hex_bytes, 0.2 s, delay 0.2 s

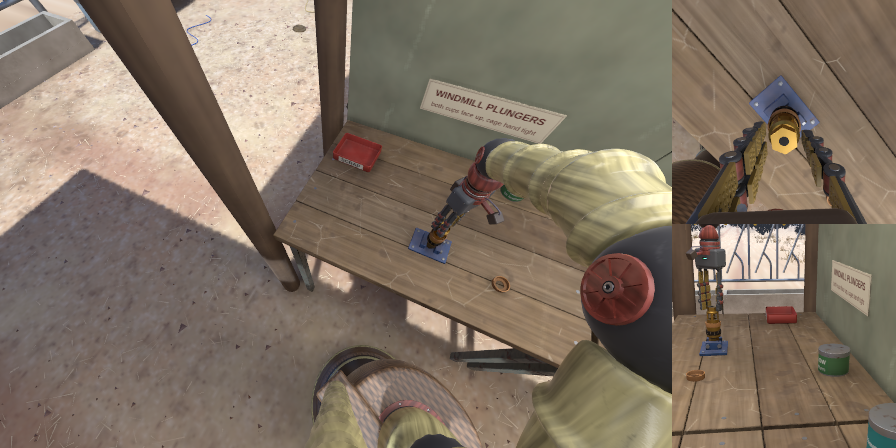R 327 675 354, -1 100 -1, 89 1 46, 43. Base. Camera 1715, 0 88 47, 100 0 0

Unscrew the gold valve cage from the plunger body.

8017FB7F4800803D83ABE800800800
